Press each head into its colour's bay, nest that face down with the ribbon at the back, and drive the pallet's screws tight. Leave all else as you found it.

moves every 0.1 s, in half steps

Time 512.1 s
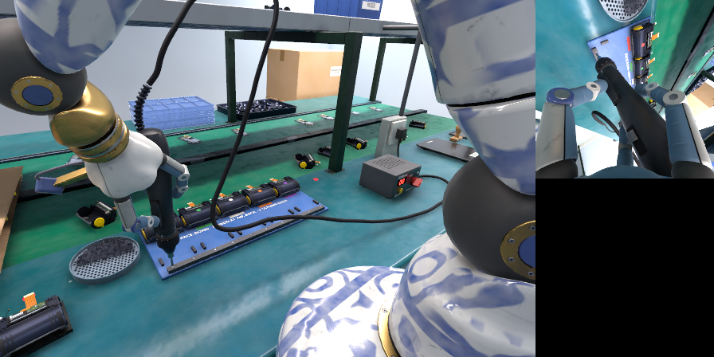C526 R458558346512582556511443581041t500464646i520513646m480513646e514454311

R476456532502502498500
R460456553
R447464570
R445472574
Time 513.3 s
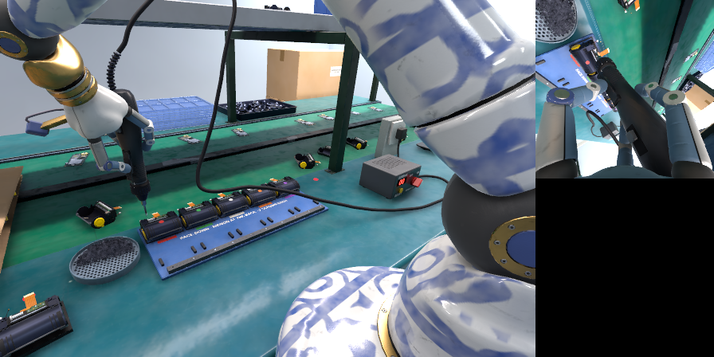C526 R435550376513582556512443581041t500464646i520513647m480513646e501467325

hold
hold
R500496500502500498500
hold
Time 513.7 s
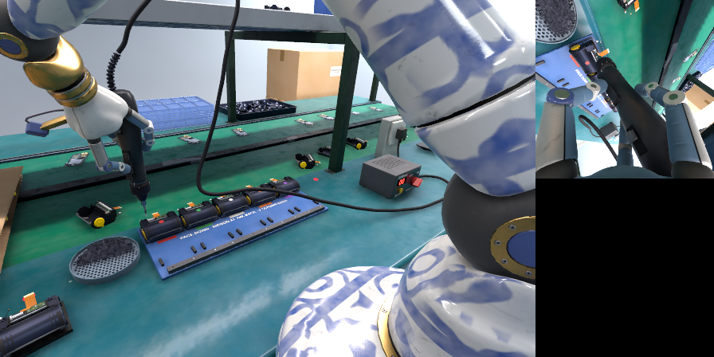C526 R435550376512582556512442581041t500464646i520513647m480513646e501467325

hold
hold
hold
hold
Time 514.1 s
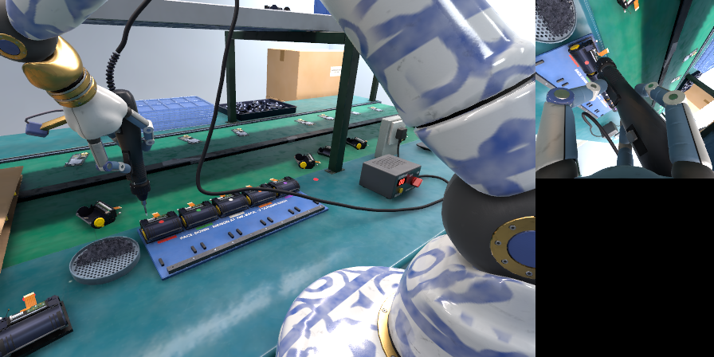C526 R435550376513582556512442581041t500464646i520513647m480513646e501467325

hold
hold
hold
hold
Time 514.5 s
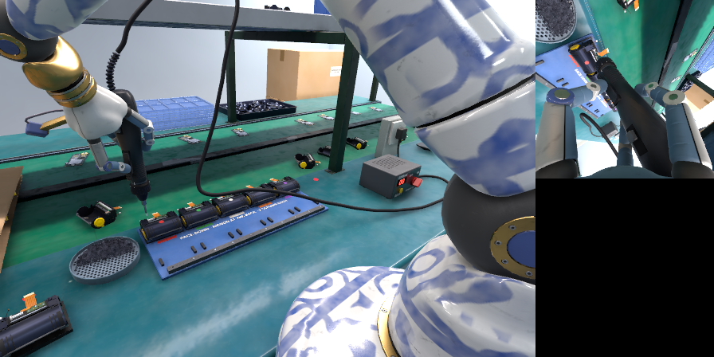C526 R435550376513582556512442581041t500464646i520513647m480513646e501467325

hold
hold
R498500494
R493502490
R493502492
